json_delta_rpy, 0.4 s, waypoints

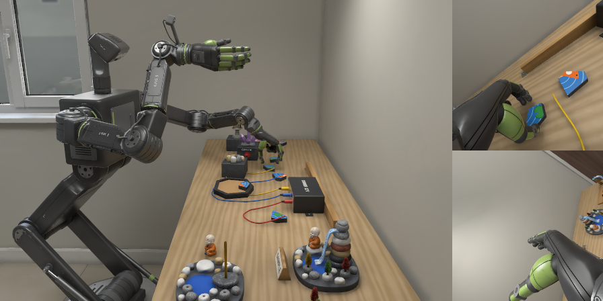R 558 -94 535, 72 67 15, 69 -69 -23, 96, tips 15 -12 123, 21 106 124, 4 106 125, -13 107 122, -28 104 102. L 577 360 44, 1 1 -100, -94 -33 -1, 47, tips 15 -16 124, 24 -78 126, 6 -78 125, -10 -40 66, -22 -39 59. Base. Camera 906 -1349 579, -28 92 -27, 96 29 -1

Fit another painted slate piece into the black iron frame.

{"right": {"position": {"x": -0.3, "y": -0.2, "z": 0.2}, "rotation": {"roll": 0.1, "pitch": 0.0, "yaw": 0.0}}, "left": {"position": {"x": 1.2, "y": 0.0, "z": -34.0}, "rotation": {"roll": -0.1, "pitch": 0.1, "yaw": -0.5}, "thumb": {"thumb_x": 0.1, "thumb_y": 0.3, "thumb_z": 0.0}, "middle": {"middle_x": 0.0, "middle_y": 0.5, "middle_z": 0.0}, "ring": {"ring_x": 0.0, "ring_y": 0.1, "ring_z": -0.6}, "little": {"little_x": 0.2, "little_y": 0.0, "little_z": 0.0}}, "base": {"forward": 0.0, "left": 0.1, "turn_left": 0.0}}
